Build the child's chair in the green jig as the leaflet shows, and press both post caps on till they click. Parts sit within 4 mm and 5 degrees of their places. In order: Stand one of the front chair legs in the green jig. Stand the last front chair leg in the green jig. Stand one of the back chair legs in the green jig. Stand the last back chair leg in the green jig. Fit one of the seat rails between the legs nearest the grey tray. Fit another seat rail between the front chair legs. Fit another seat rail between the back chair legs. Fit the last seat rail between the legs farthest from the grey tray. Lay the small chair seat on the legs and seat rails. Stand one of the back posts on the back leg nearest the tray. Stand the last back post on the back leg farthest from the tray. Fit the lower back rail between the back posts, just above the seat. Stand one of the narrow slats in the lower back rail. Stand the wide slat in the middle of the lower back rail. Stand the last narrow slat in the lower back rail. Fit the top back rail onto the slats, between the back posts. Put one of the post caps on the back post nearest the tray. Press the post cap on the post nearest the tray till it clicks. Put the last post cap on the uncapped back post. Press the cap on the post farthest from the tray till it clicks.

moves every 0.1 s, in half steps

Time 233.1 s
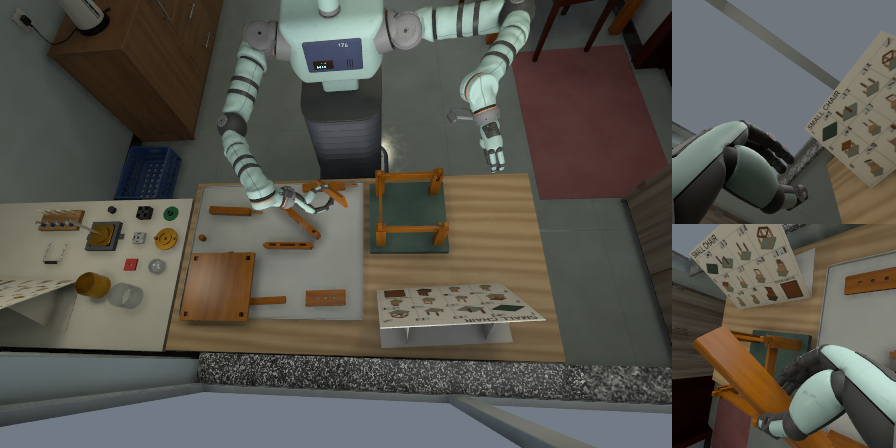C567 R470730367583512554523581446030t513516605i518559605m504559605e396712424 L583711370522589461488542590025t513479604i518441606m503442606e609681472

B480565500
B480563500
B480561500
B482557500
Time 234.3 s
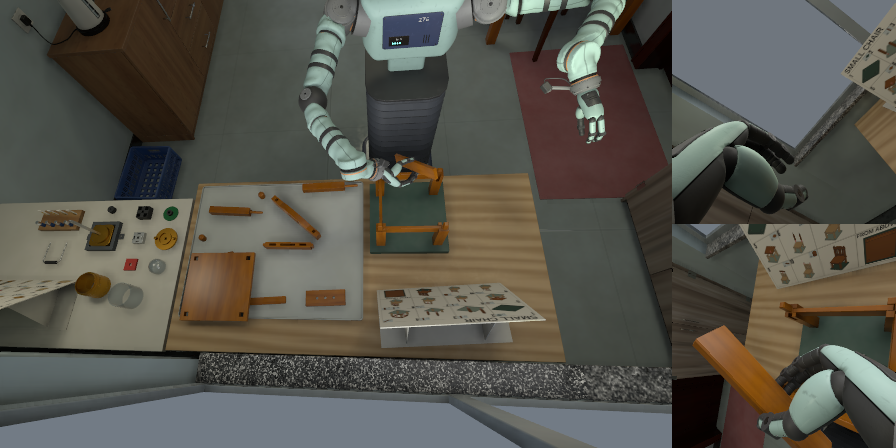C567 R531730383583513554523581446030t513516605i518559605m504559605e456712440 L644711386522589461488542590025t513479604i518441606m503442606e670681488

hold
hold
hold
hold
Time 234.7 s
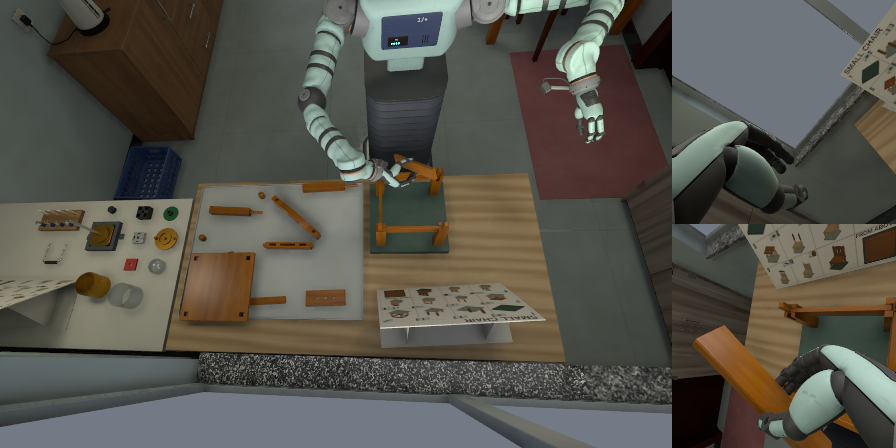C567 R530730383583512554523581447030t513516605i518559605m504559605e456712440 L643711386523589461489542590025t513479604i518441606m503442606e670681488

hold
Rt502513497i499492498m500494498
hold
hold
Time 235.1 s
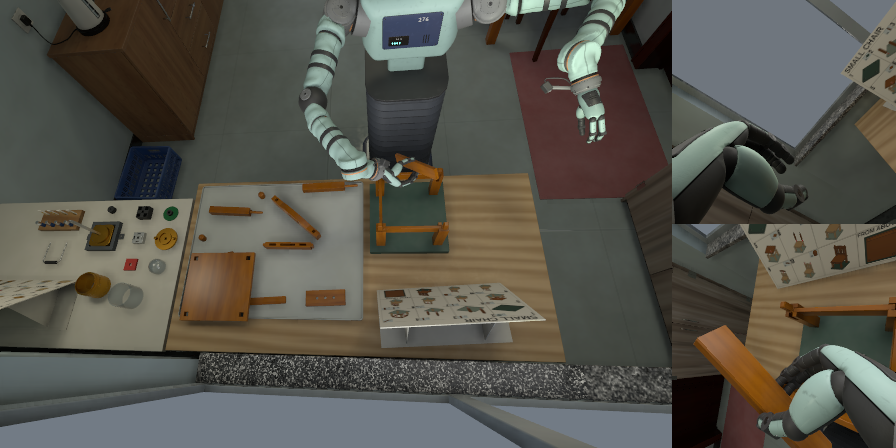C567 R531730383583512554523581447030t514516604i518559605m503559605e456712440 L644711386522589461488542590025t513479604i518441606m503442606e670681489

hold
R504500501506506501500
R514506497513512501500
R523512493518520500500
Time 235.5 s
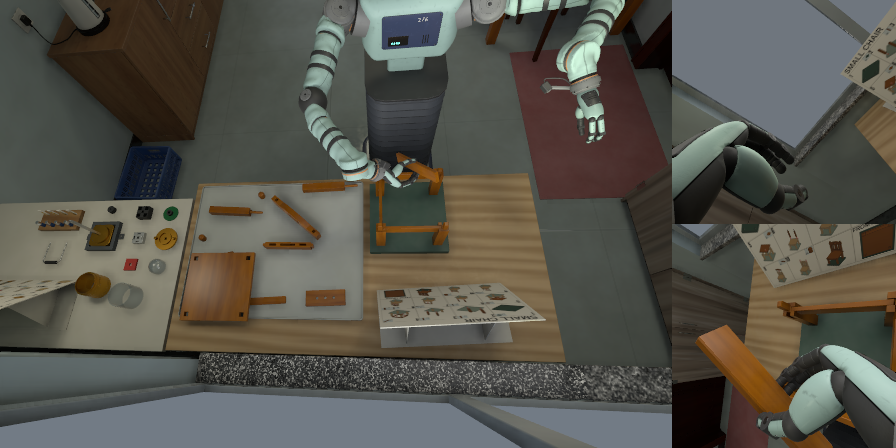C567 R532731382585510551520584450030t514516604i517559605m503559605e457712440 L644711386522589461488542590025t513479604i518441606m503442606e670681489

R531516491525528501500t500513498
R538522487531532503500
R542524486535536502500
R544524486535540502500
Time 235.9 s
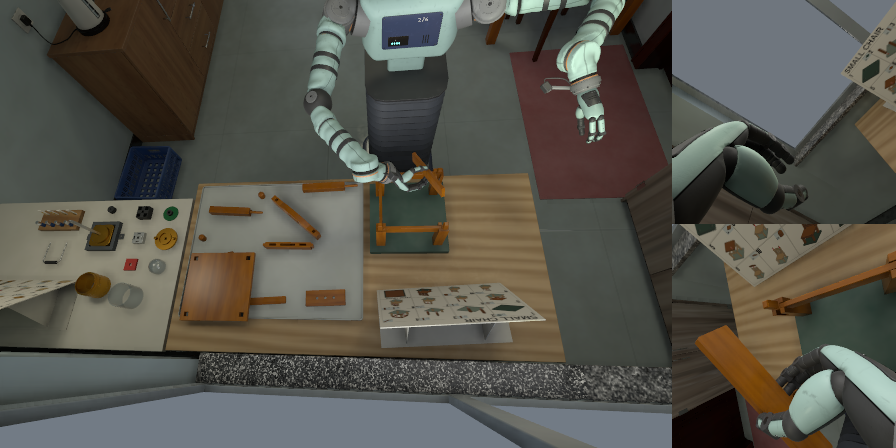C567 R541736378595502531509594467030t514516604i517559605m503559605e460714439 L644711386522589461488542590025t513479604i518441606m503442606e670681488

R546524486538540504500
R542522486535536502500
R538522487531534503500
R529530491523526503500
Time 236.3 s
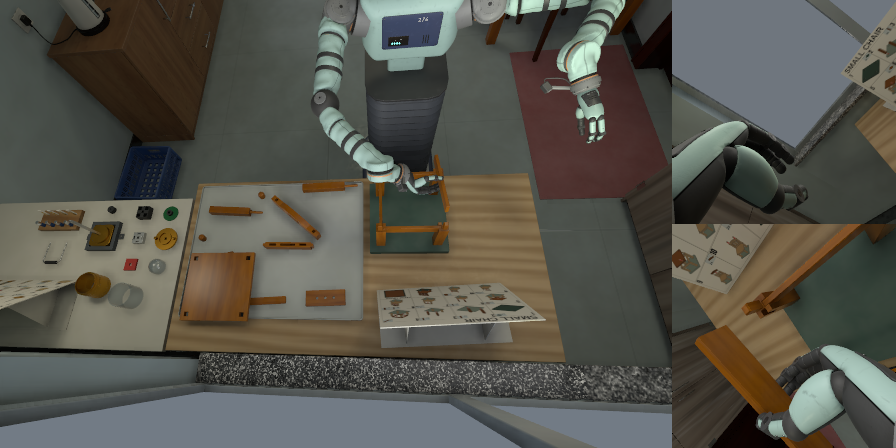C567 R551742374600499503501600493030t514516604i517559605m503559605e466714438 L644711386522589461488542590025t513479604i518441606m503442606e670681488

R518538496515516501500t499513497
R506534501506508501500
R500524502
R498512502500502500500
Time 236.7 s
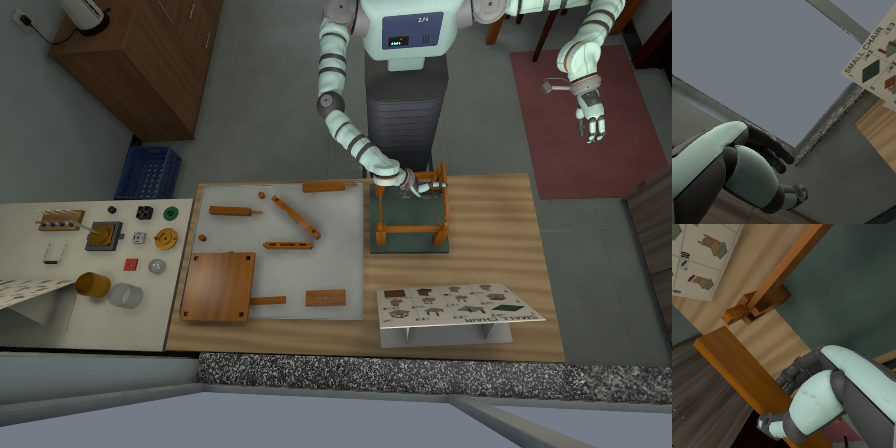C567 R554750372600500495500600500030t513516604i517559605m503559605e470717438 L644711386522589461488542590025t513479604i518441606m503442606e670681488

hold
hold
hold
hold
R497510503498498500500
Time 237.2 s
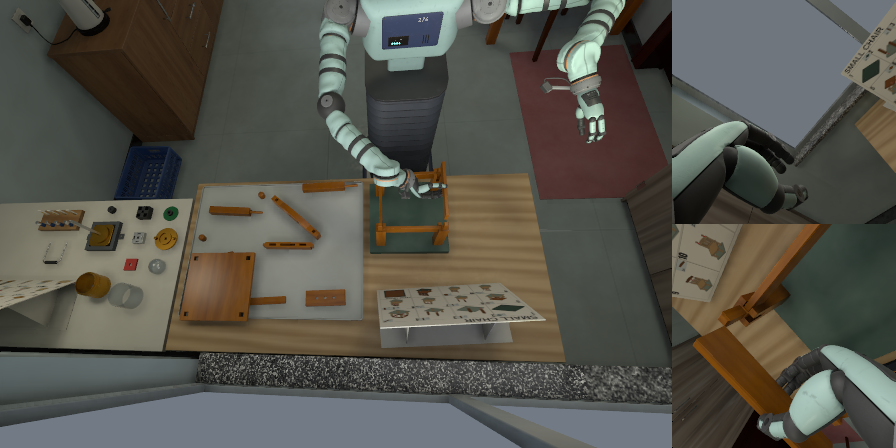C567 R554750372600500495500600500030t513516604i517559605m503559605e470717438 L644711386522589461488542590025t513479604i518441606m503442606e670681488

R495524503497496503500
R497530505
R499532504
R498526502
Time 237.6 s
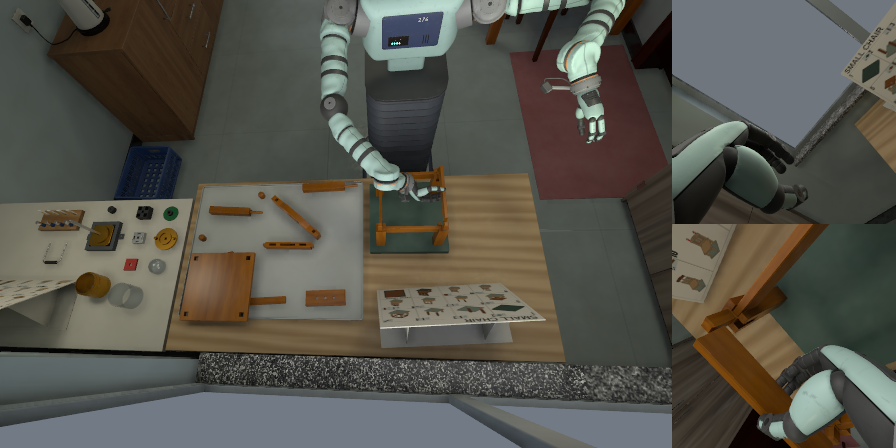C567 R553757373600501497499600499030t513516604i517559605m503559605e473721439 L644711386522589461488542590025t513479604i518441606m503442606e670681488

R497518503
R497508505
hold
hold
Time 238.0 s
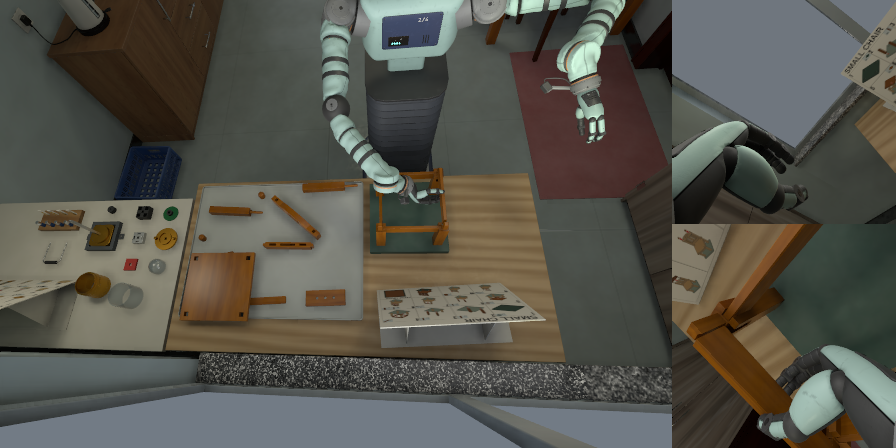C567 R553760373600501496499600499030t513516604i517559605m503559605e473722439 L644711386522589461488542590025t513479604i518441606m503442606e670681488

hold
hold
hold
R499496504
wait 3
R498496502498498500500
hold
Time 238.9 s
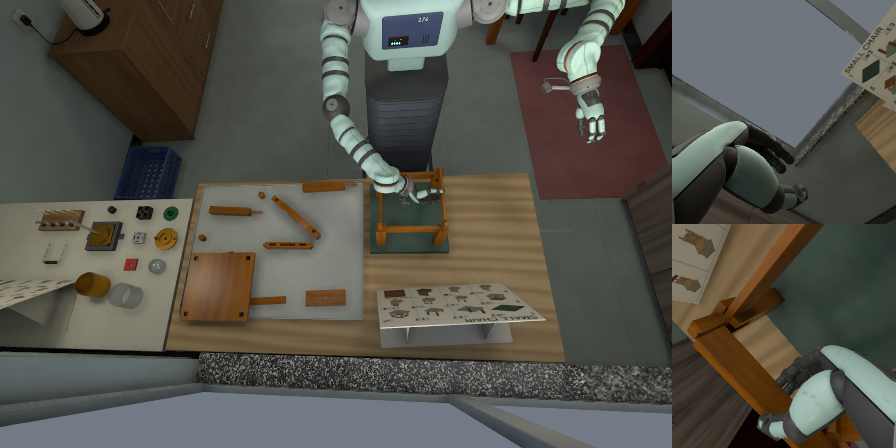C567 R553760373600502497498600498030t513516604i517559605m503559605e474722439 L644711386522589461488542590025t513479604i518441606m503442606e670681488

R498500502
R498504502
R498506502
R499508504
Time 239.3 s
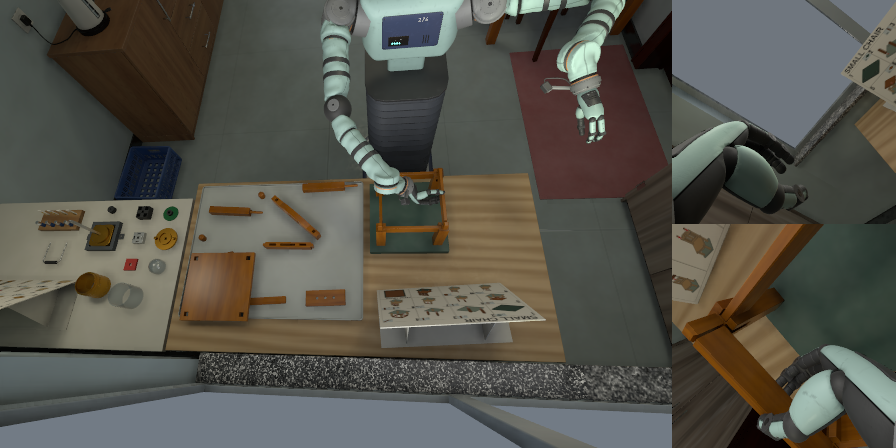C567 R554762373600502497498600498030t513516604i517559605m503559605e475723440 L644711386522589461488542590025t513479604i518441606m503442606e670681488

R499508504
R497506503
hold
hold
R499496504
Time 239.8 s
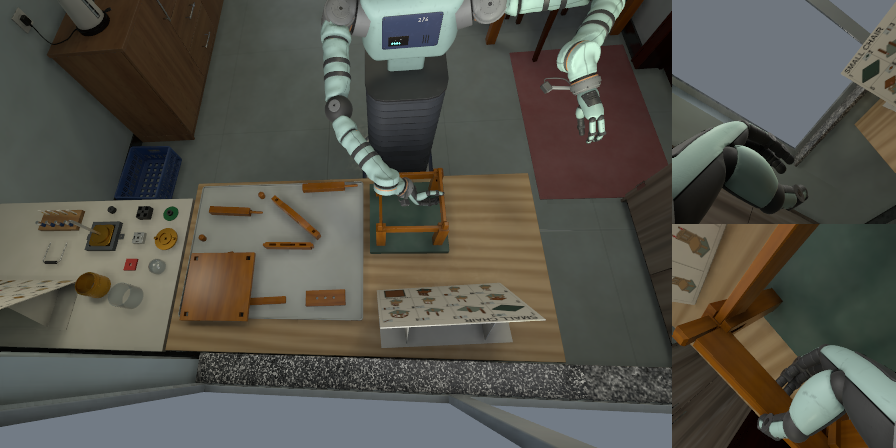C567 R553764373600502497498600498030t512515604i517559605m503559605e475724440 L644711386522589461488542590025t513479604i518441606m503442606e670681488

hold
R498498502
R498504502
R499512504
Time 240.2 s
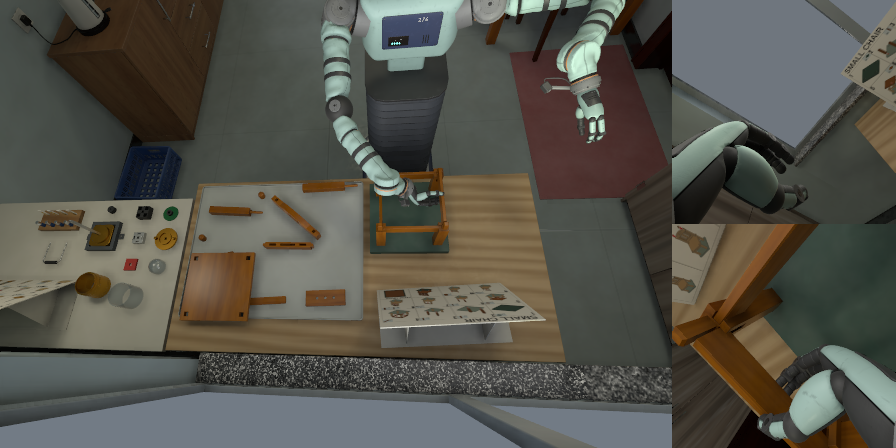C567 R554764373600502497498600498030t512515604i517559605m503559605e476724440 L644711386522589461488542590025t513479604i518441606m503442606e670681488

R497516503502500500500
R497518503
R499516504
R498512502
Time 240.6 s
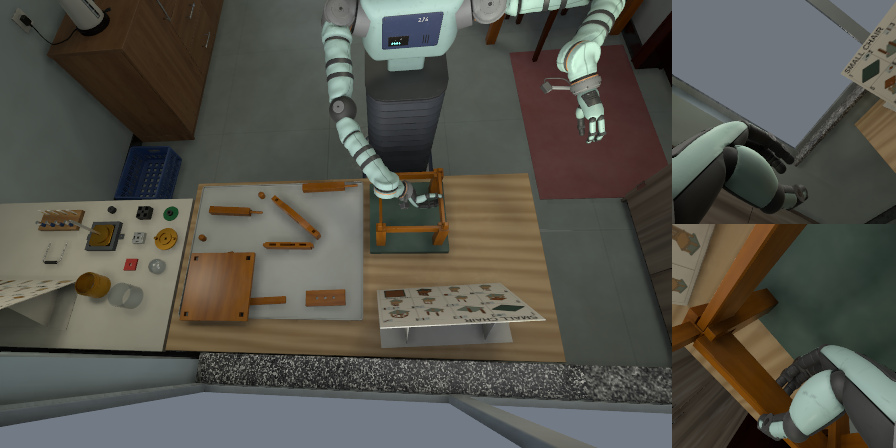C567 R553769373600501497499600499030t512515604i517559605m503559605e479726441 L644711386522589461488542590025t513479604i518441606m503442606e670681488

R498510502
R499506504
R499502504
hold
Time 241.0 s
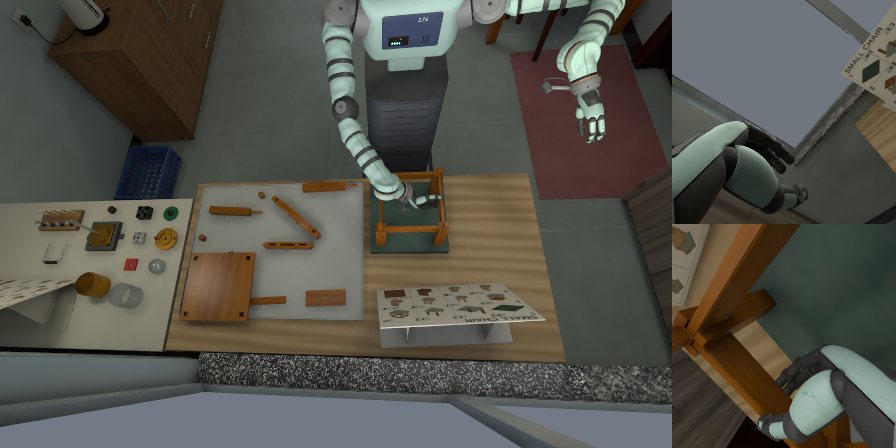C567 R554771373600501497499600499030t512515604i517558605m503558605e481727441 L644711386522589461488542590025t513479604i518441606m503442606e670681488

hold
Rt501511499i500495499m500497499
Rt500504500i500499500m500499500
Rt500499500i500501500m500501500
Rt500499500i500502500m500502500
Rt500499500i500502500m500502500
Rt500498500i500503500m500503500
Rt500495500i500507500m500507500
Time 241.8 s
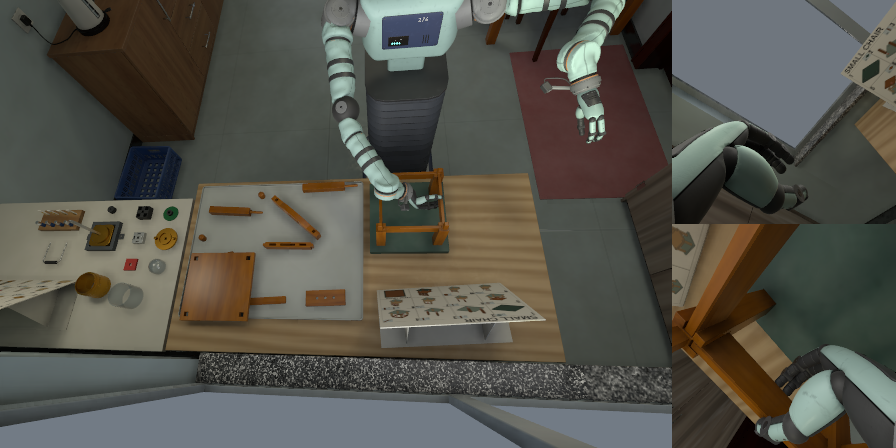C567 R554771373600501497499600499035t512512604i517560605m503560605e481727441 L644711386522589461488542590025t513479604i518441606m503442606e670681488

R497496503t500492499i500510500m500510500
Rt500495500m500509500
Rt500499500i500505500
hold
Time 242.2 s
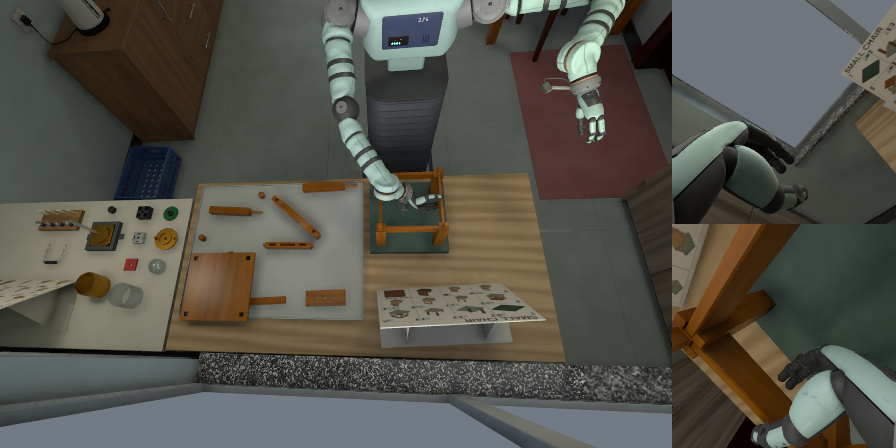C567 R553771373600501497498600499051t512506604i517570605m503571605e481727441 L644711386522589461488542590025t513479604i518441606m503442606e670681488

Ri500501500
R495496505
R482496504
R468496503
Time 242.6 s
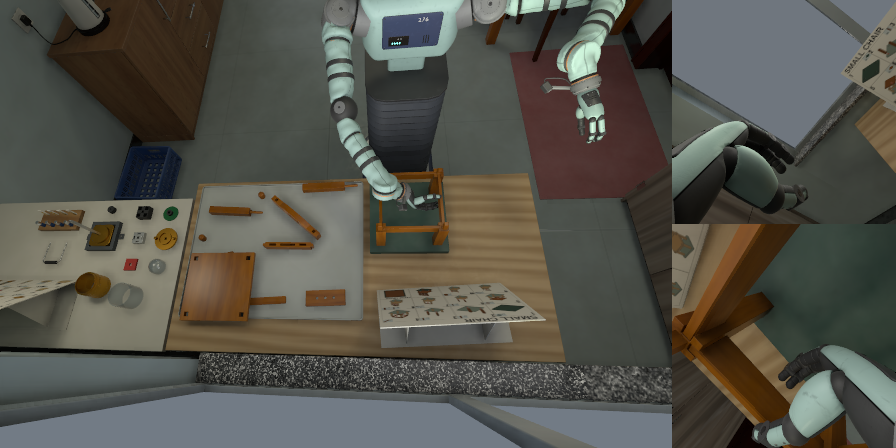C567 R551771373600502497498600499051t512507604i517571605m503571605e479727441 L644711386522589461488542590025t513479604i518441606m503442606e670681488

R464494504500500500500
R466496506
R480496504
hold
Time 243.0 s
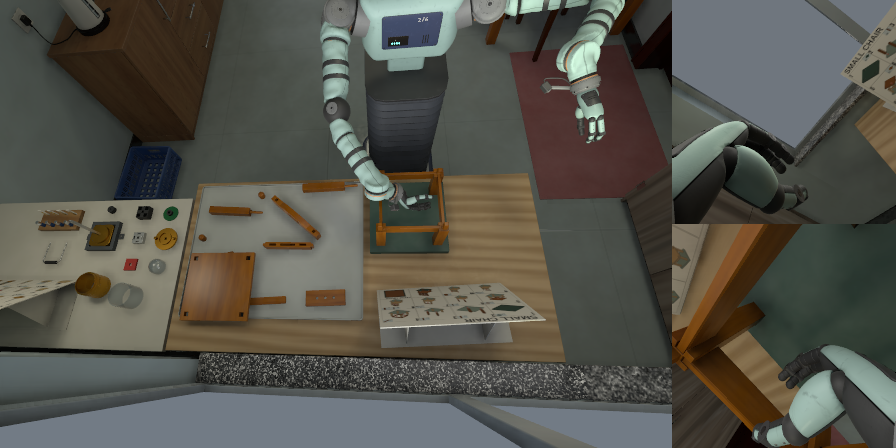C567 R546771373600502497498600499051t512507604i517571605m503571605e474728442 L644711386522589461488542590025t513479604i518441606m503442606e670681488

hold
hold
R490482502497498503500t501498500i500503500m500503500
R479466499493496504500t501492500i500509500m500508500e474478494
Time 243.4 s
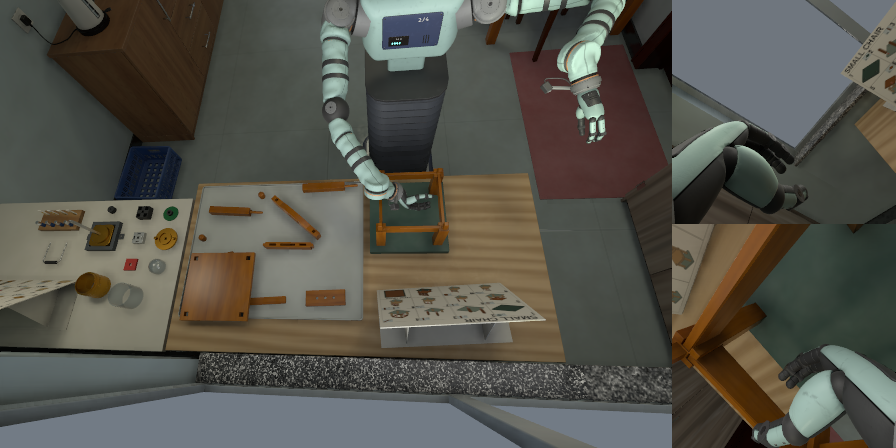C567 R545769372600503498497600497053t513506604i517572605m503572605e473727441 L644711386522590461488542590025t513479604i518441606m503442606e670681488

R466448495487494505500t500487500i500514500m500514500e459468493
R454432494481492508500t500484499i500514499m500516500e452462495
R441420491474488512500
R429420487469484515500i500505499
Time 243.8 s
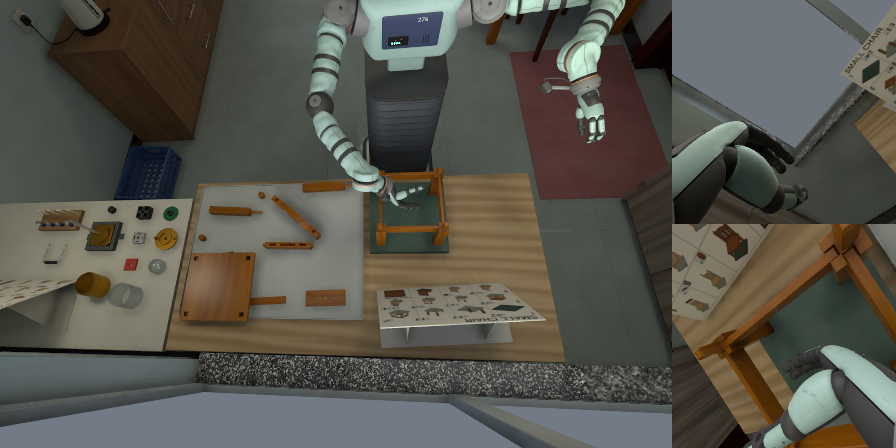C567 R534754370599511504490597480080t513490603i518587604m503589605e461718440 L644711386522589461488542590025t513479604i518441606m503442606e670681489

R418428484463482519500
R410440481459480519500
R403450479458478522500
R399462480456478522500
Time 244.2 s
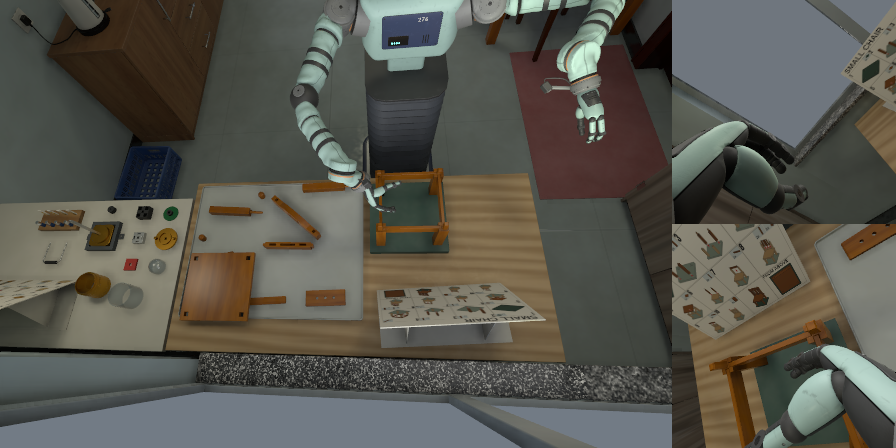C567 R513743365594530513480583448080t513489603i518589604m503590605e450710442 L644711386522589461488542590025t513479604i518441606m503442606e670681489

R399480480455480520500
R401498481456480522500
R408518482460480521500
R419536485465482518500
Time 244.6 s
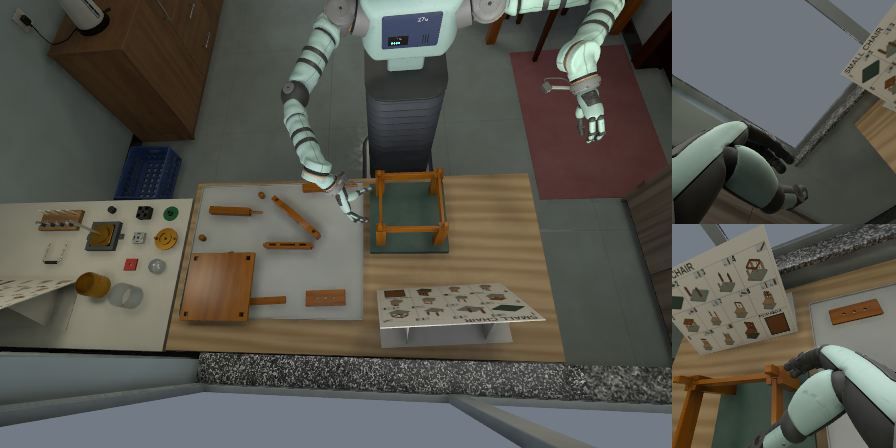C567 R492745361586549514479559422080t513489603i518589604m503590605e442710446 L644711386522589461488542590025t513479604i518441606m503442606e670681489

R436542490470488513500
R453540492477492509500
R468532495485494507500
R479522499491496506500
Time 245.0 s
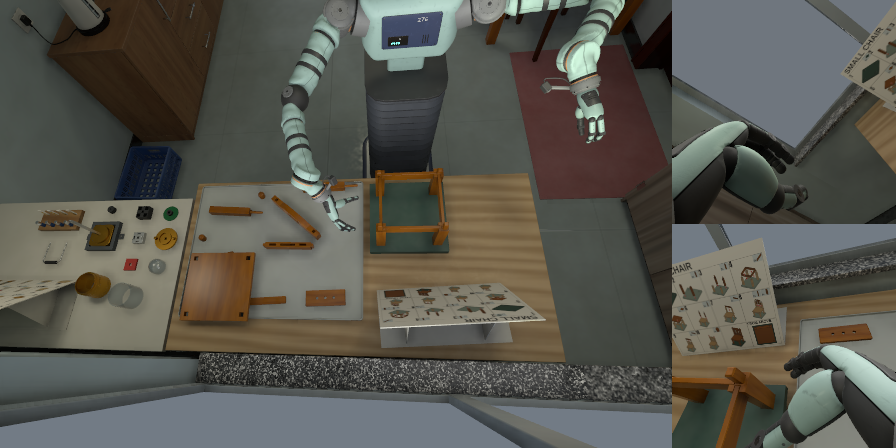C567 R482754359581557512481545413080t513489603i518589604m503590605e441716448 L643711386522589461488542590025t513479604i518441606m503442606e670681488

hold
R498500502498500500500
hold
hold
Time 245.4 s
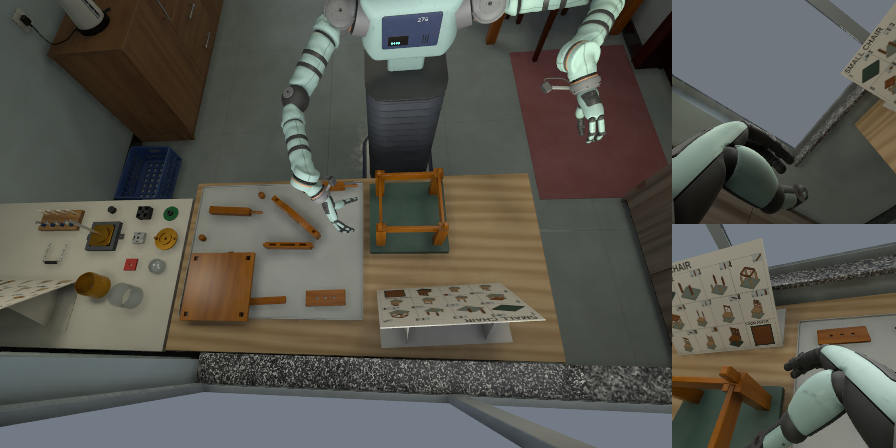C567 R482755359581558511481544412080t513489603i518589604m503590605e441717448 L644711386522589461488542590025t513479604i518441606m503442606e670681488

R499496504
hold
hold
hold
B501497500
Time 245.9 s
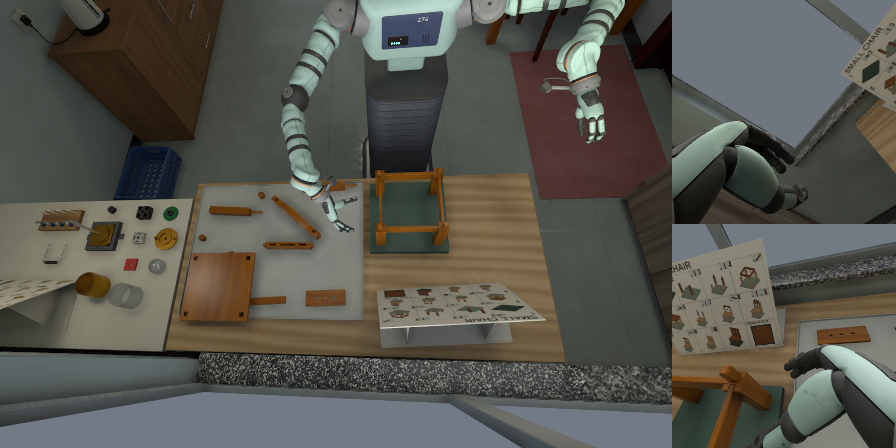C567 R482755359581558511481544412080t513489603i518589604m503590605e441717449 L644711386522589461488542590025t513479604i518441606m503442606e670681488

B502491500
B504484500
B506477500
B508470500
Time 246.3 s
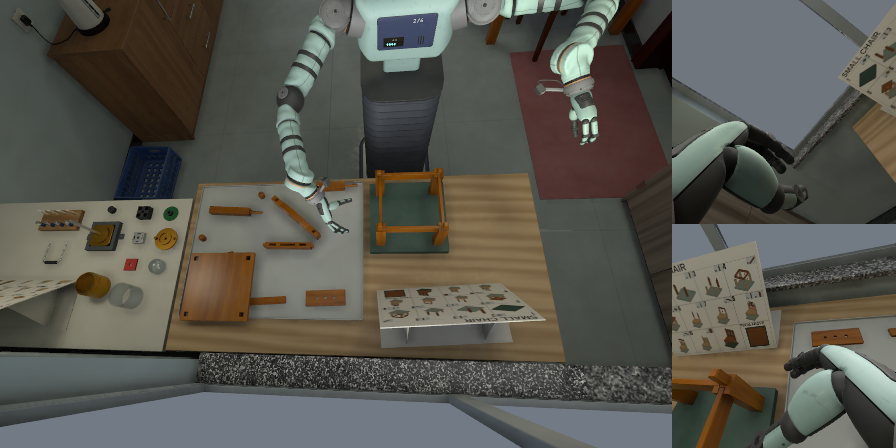C567 R476755358580558511481543412080t513489603i518589604m503590605e434717447 L638711385522590461488542590025t513479604i518441606m503442606e663681487

B510464500
B512458500
B513452500
B514447499
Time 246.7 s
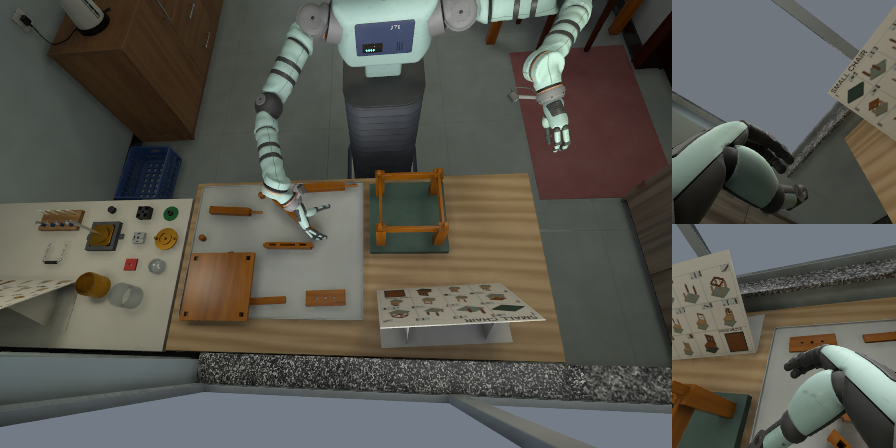C567 R457755353581558511481544412080t513489603i518589604m503590605e416717443 L619711380522590461488542590025t513479604i518441606m503442606e645681483

B515443499
B516440500
B517436500
B518434500
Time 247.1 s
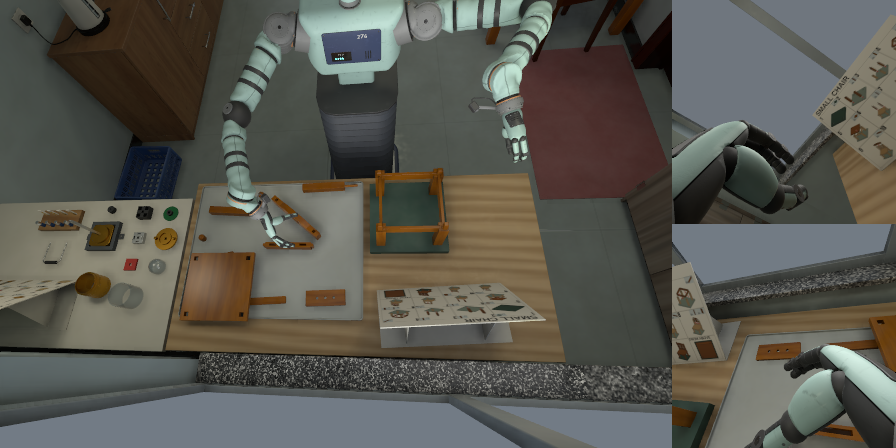C567 R429755348581558511481544412080t513489603i518589604m503590605e388717437 L591711375522589461489542590025t513479604i518441606m503442606e617681477

B518433500
B518432499
B518432499
B518434500
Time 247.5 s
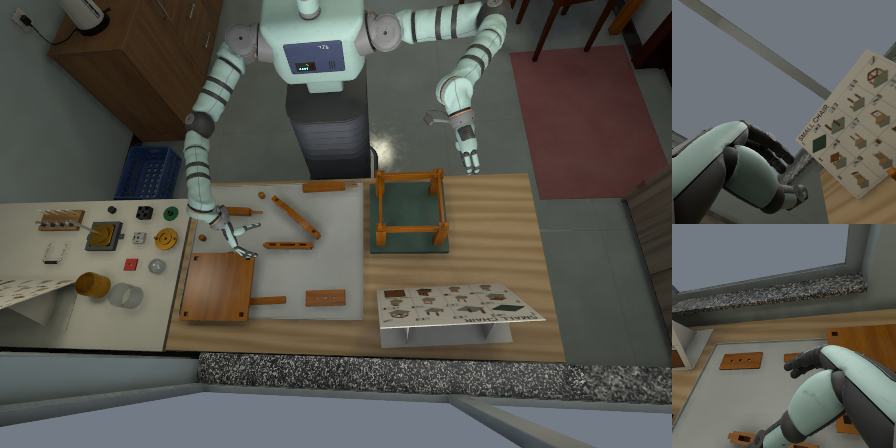C567 R398755341581558511481544412080t513489603i518589604m503590605e358717431 L560711368522589461489542590025t513479604i518441606m503442606e587681470

B518436500
B517438500
B516441500
B515445499
